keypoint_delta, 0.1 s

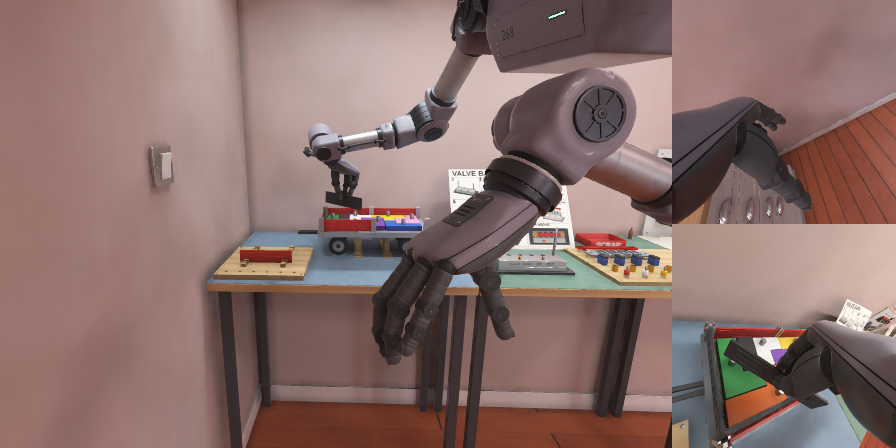R 23 233 1306, 1 100 3, 74 -3 67, 0, tips 15 38 124, 21 53 125, 5 53 125, -12 43 55, -28 40 50. L 104 193 340, 3 100 -9, 99 -2 12, 96, tips 15 12 123, 26 -105 124, 5 -106 125, -16 -106 122, -40 -102 103. Base. Camera 415, 0 24 97, 100 0 0

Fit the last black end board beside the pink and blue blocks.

R500500499500501500500501500t502510497i499494498m500497499r500500500l500500500 L500500499500499500500499500 B501548441
